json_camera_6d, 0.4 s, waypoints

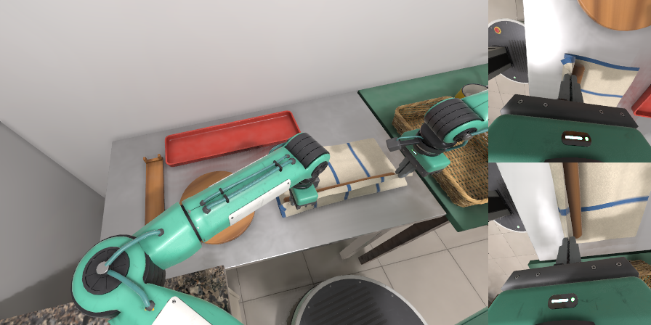R 446 27 660, 7 55 83, -25 -80 55, 2. L 137 102 638, 7 55 83, -23 -80 56, 2. Camera 1477, -7 -55 -84
{"right": {"position": [0.446, 0.027, 0.660], "rotation": [-0.965, 0.249, -0.081, -0.252, -0.797, 0.548], "gripper": 0.002}, "left": {"position": [0.137, 0.102, 0.638], "rotation": [-0.970, 0.234, -0.071, -0.234, -0.798, 0.555], "gripper": 0.002}}

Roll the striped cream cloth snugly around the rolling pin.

{"right": {"position": [0.436, 0.004, 0.702], "rotation": [-0.965, 0.249, -0.080, -0.252, -0.803, 0.541], "gripper": 0.032}, "left": {"position": [0.129, 0.078, 0.678], "rotation": [-0.969, 0.237, -0.066, -0.234, -0.802, 0.550], "gripper": 0.032}}
